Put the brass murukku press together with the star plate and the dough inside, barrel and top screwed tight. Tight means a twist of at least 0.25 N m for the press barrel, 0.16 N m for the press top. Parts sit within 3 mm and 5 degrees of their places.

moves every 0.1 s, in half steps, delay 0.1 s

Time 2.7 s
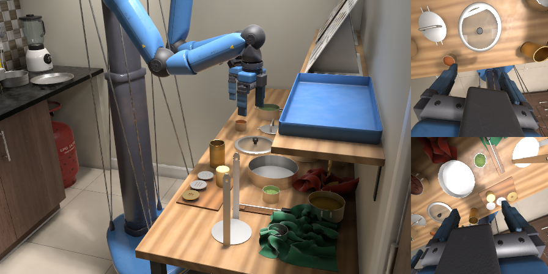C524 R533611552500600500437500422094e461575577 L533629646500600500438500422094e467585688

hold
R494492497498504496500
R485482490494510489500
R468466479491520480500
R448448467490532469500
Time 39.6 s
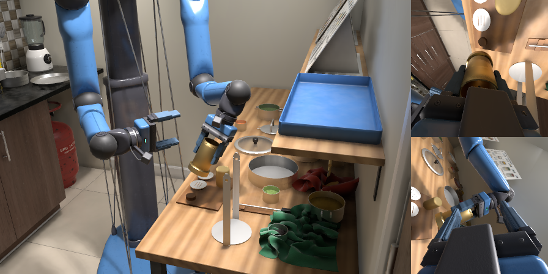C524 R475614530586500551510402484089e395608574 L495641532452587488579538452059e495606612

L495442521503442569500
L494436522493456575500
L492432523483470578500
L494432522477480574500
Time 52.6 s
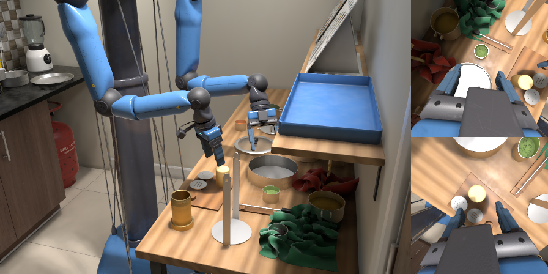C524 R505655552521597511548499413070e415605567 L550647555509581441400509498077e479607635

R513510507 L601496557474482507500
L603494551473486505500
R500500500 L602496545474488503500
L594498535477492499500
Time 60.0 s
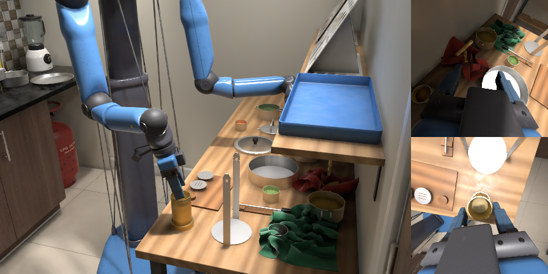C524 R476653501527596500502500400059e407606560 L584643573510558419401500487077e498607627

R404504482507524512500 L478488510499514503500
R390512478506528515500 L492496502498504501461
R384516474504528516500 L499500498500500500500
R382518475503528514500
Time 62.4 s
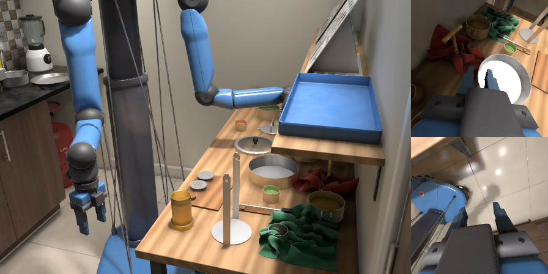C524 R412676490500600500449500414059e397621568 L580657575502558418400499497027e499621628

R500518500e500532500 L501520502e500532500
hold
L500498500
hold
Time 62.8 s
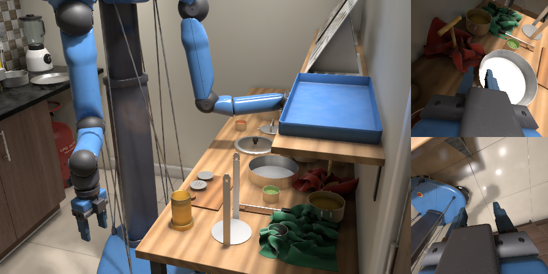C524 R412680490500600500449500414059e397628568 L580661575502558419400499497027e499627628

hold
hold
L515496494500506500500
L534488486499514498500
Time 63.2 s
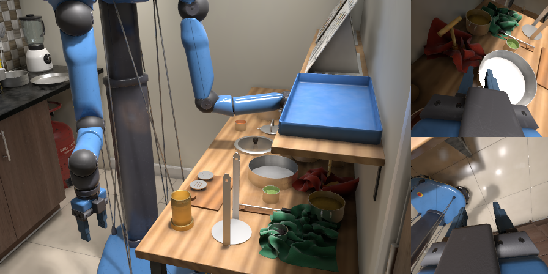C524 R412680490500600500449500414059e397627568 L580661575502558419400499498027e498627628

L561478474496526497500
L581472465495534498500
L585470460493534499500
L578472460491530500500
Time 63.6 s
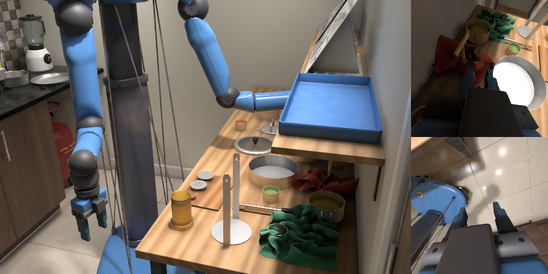C524 R412680490500600500449500414059e397627568 L594656568485555418402501518027e520622625

L558474464492524502500
L537482471496514505500
L517492482499506503500
L505496493500502500500
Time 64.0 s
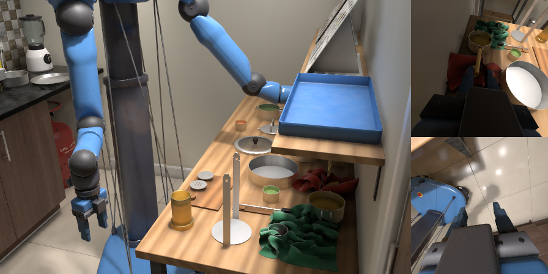C524 R412680490500600500449500414059e397627568 L606651560471550418406500534027e544608620

hold
hold
L498506496
L496510488
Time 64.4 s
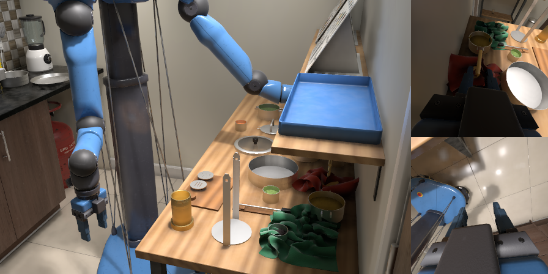C524 R412680490500600500449500414059e397627568 L606652560471550419406500534027e545607620

L494514476
L491520466
L488522461
L487522464
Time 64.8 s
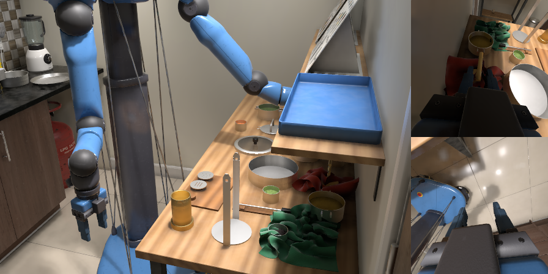C524 R412680490500600500449500414059e397627568 L604655554471550419406500534027e545606617

L490516473
L494510485
L497504495
L499500498
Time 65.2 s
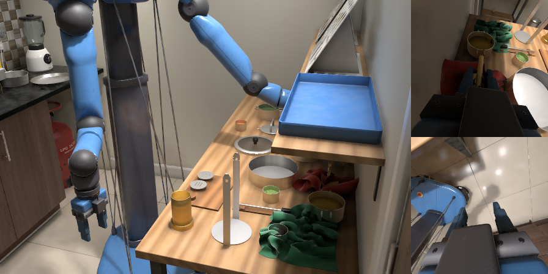C524 R412680490500600500449500414059e397627568 L602658549471550419406500534027e545606615

hold
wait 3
L500500500500500500472
hold
hold
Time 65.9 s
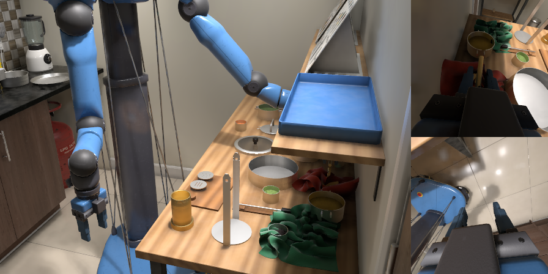C524 R412680490500600500449500414059e397627568 L602658549471550419406500534026e545606615

hold
hold
hold
L503496510
L507490526
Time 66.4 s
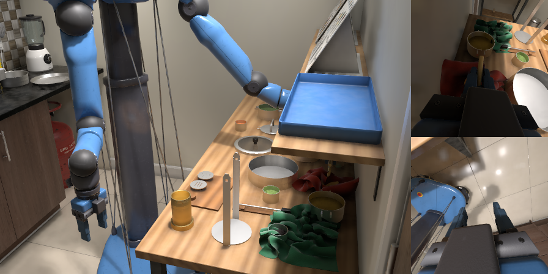C524 R412680490500600500449500414059e397627568 L602658549471550419406500534015e545606615

L511480546
R498498501 L517470568498496501500
L503458585499490507500
L476448595500486516500
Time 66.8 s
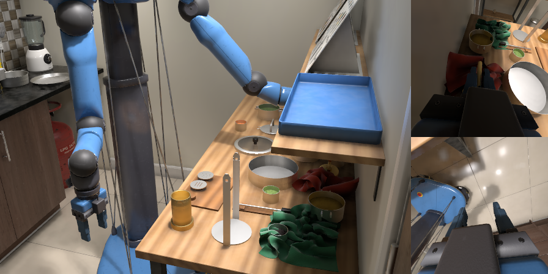C524 R412680490500600500449500414059e397627568 L605654561473550418405499531015e544607619

L443446583499484523500
L413448561497486529500
L391456530498490526500
L383466498499498519500
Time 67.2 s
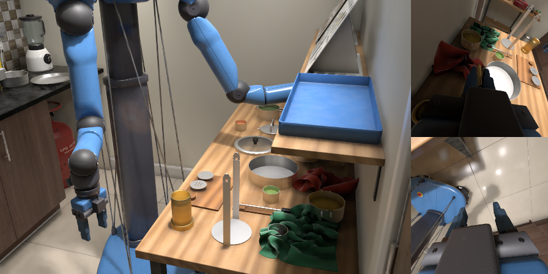C524 R412680490500600500449500414059e397627568 L591643578474546415404482519015e529618628

L383478468501506511500
L389488446503512501500
L395494432502516495500
L401498422501520490500
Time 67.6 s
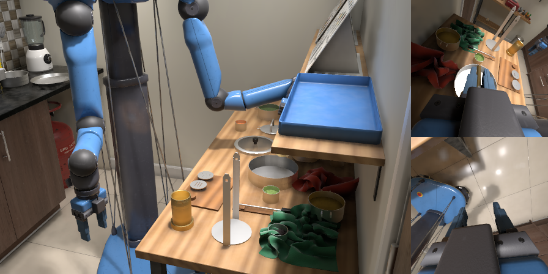C524 R412680490500600500449500414059e397627568 L566639570469546417405478523015e508625627

L405500417501522488500
L409502415500524487500
L410504414497526486500
L410504414497526486500
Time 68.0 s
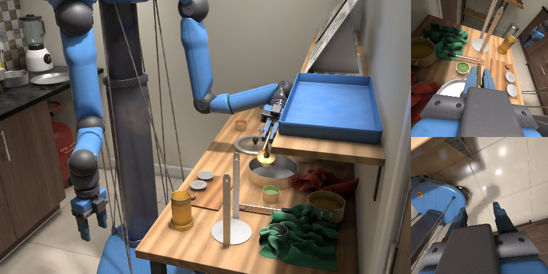C524 R412680490500600500449500414059e397627568 L545639552460550423409487539015e497627625

L413506415497526486500
L417506418495526487500
L431506431494520489500
L452504453496514493500
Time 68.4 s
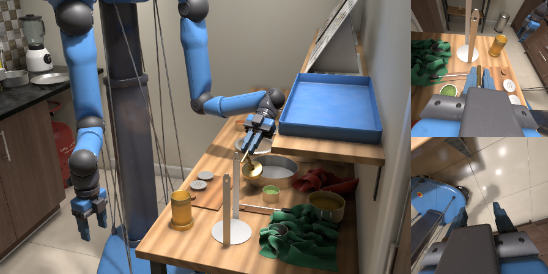C524 R412680490500600500449500414059e397627568 L526641535451552430417497556015e494627624

L474500473497508495500
L490498490
hold
hold
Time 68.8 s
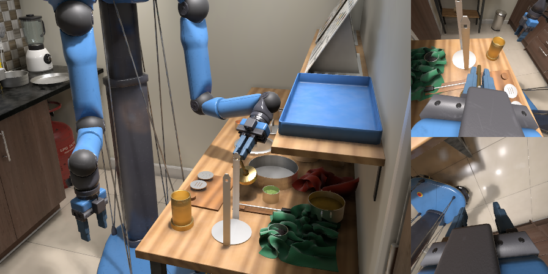C524 R412680490500600500449500414059e397627568 L521641530449553432420500560015e494627623

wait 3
L500498500
hold
L500498500
hold
L500498500
hold
R500490500e500492500 L500488500e504492498
R500474500e500476500 L500472500e502476499
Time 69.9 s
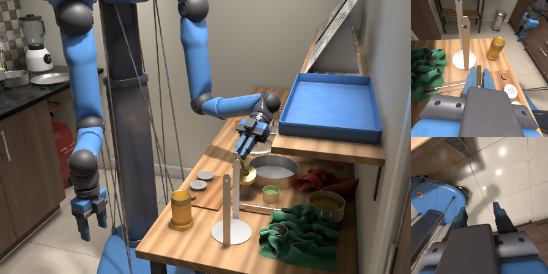C524 R412680490500600500449500414059e397627568 L521641530449553432420500560015e494627623

R500460500e500462500 L500458500e502462499
R498450501e500458500 L499450503e504458498
R498450501e500460500 L499450503e504460498
R500456500e500460500 L500454500e502460499
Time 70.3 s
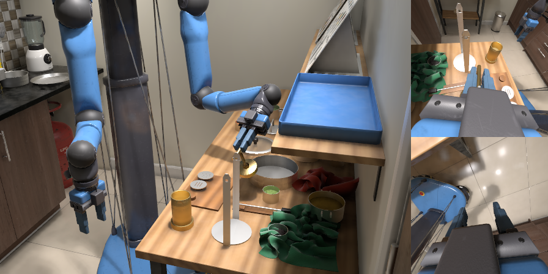C524 R412672490500600500449500414059e397620568 L521633530449553432420500560015e494620623

R500460500e500460500 L500458500e502460499
R500462500e500460500 L500462500e502460499
R500470500e500460500 L500468500e500460500
R500482500e499468503 L498480501e498468501
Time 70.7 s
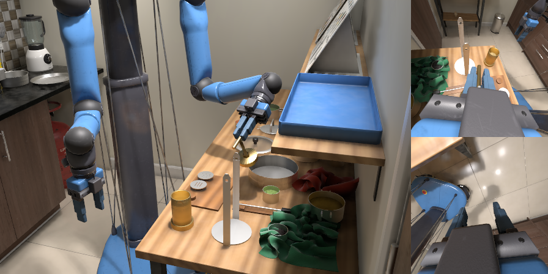C524 R412663490500600500449500414059e397611568 L522623530449553432420500560015e495611622

L499494503
hold
hold
R500498500
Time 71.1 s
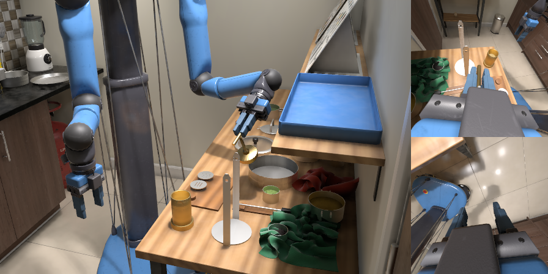C524 R412661490500600500449500414059e397607568 L521621530449553432420500560015e494607623

hold
L489498497500502500500
L476498493500504500500
L448502485500506500500
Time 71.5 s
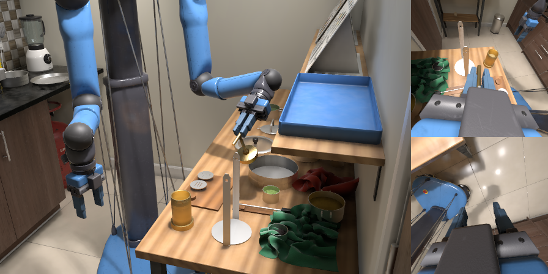C524 R412661490500600500449500414059e397607568 L521621529449553432420500561015e494607623

L418504474500508500500
L399506468501510502500
L391506466499512503500
L388508465498512501500
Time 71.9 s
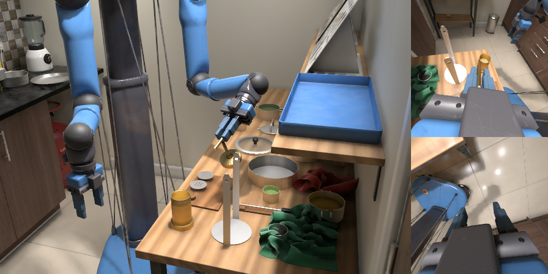C524 R412661490500600500449500414059e397607568 L504623524444553436424500565015e490607625

L388508465498512501500
L392510465498512501500
L398512467499510503500
L419512473498508501500
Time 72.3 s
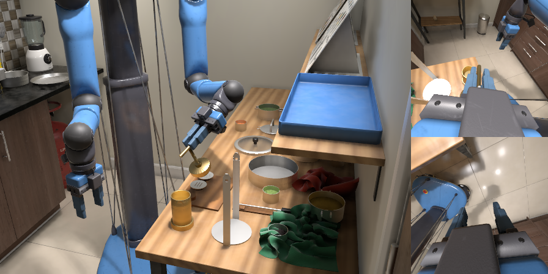C524 R412661490500600500449500414059e397607568 L479625517438551441431500572015e489608626

L448512483498506501500
L473508492
L492502498
L500498500
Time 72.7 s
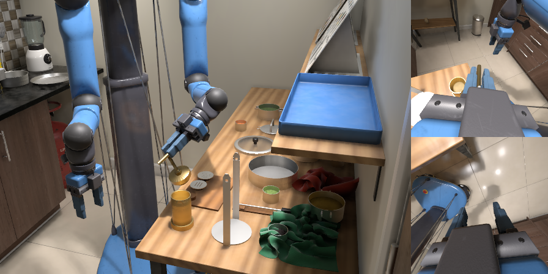C524 R411661489500600500449500414059e397607568 L466628512435550443434500575015e489607624

hold
hold
L504498503
L511500508
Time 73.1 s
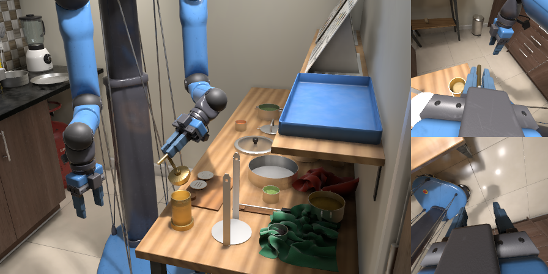C524 R412661490500600500449500414059e397607568 L466628512435550443434500575015e489607624

L524504514
L537506521
L547514529
L556524531
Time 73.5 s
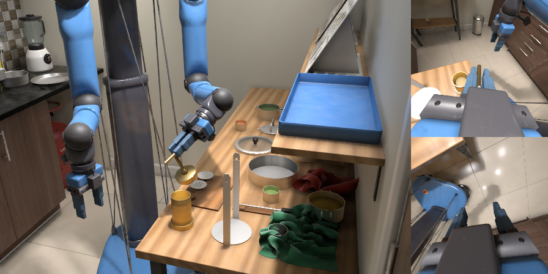C524 R412661490500600500449500414059e397607568 L474630517435550443434500575015e489608626

L556532531
L553540530
L548548526
L543552525
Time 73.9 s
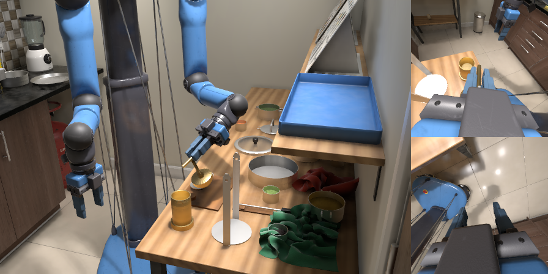C524 R412661490500600500449500414059e397607568 L485638522435550443434500575015e488608628

L534552520
L525550516
L515540510
L508526507
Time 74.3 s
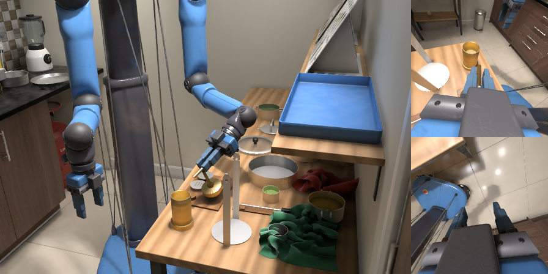C524 R412661490500600500449500414059e397607568 L492649526435550443434500575015e489608627

L508514507
L510508510
L515506515
L520506521
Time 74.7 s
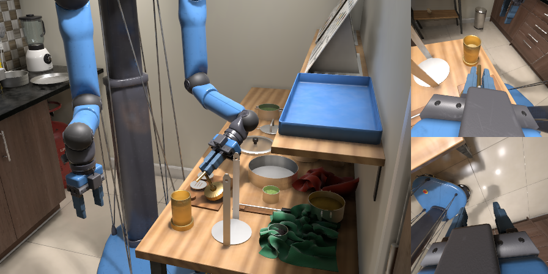C524 R412661489500600500449500414059e397607568 L494653528435550443434500575015e489608627

L524508523
L524512523
L519512519
R500500500 L515512515
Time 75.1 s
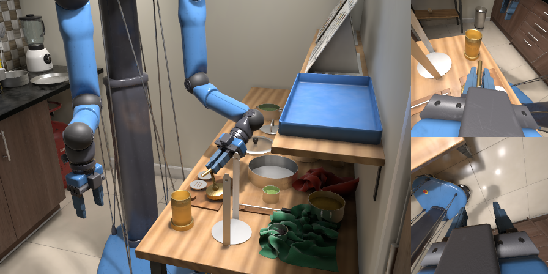C524 R412660490500600500449500414059e397607568 L500654533435550443434500575015e489608627

L510512510
L507510508
hold
hold
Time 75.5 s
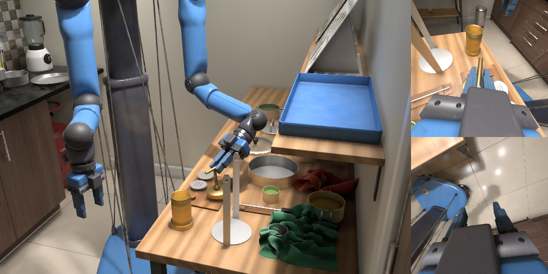C524 R412660490500600500449500414059e397607568 L502655535435550443434500575015e489608627

L500498500
L500498500500500500500
hold
hold
hold
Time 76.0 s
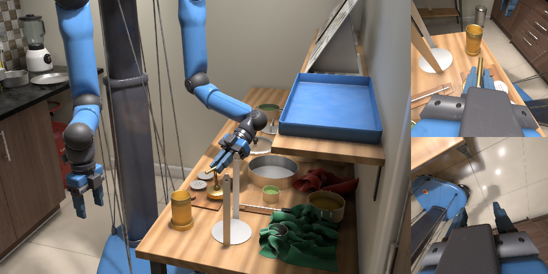C524 R412661490500600500449500414059e397607568 L502655535435550443434500575015e489608627

L500500500500500500530
hold
hold
hold
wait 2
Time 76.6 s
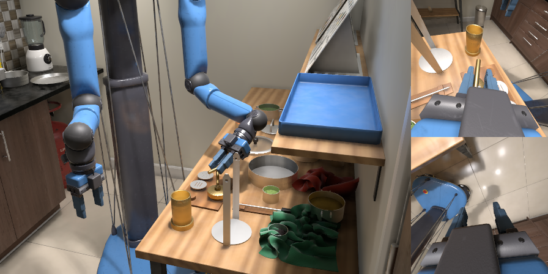C524 R412661490500600500449500414059e397607568 L502655535435550443434500575033e489608627

hold
hold
L496506497513500486500
L494518494541502457500
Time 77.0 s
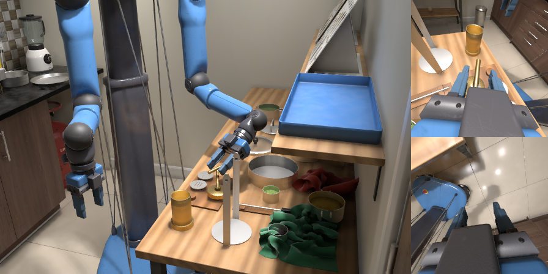C524 R412661490500600500449500414059e397607568 L502656535436552444434500575045e489608627

L497524495560502435500
L505524497565500426500
L513522502561498428500
L517518507556498435500
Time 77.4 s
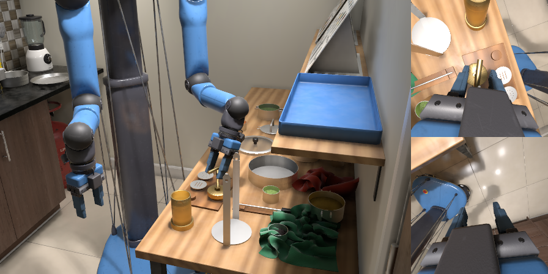C524 R411660490500600500449500414059e397607568 L502661534472593476435500576045e490607624

L515510508542500452500
L509504504520500478500
hold
hold
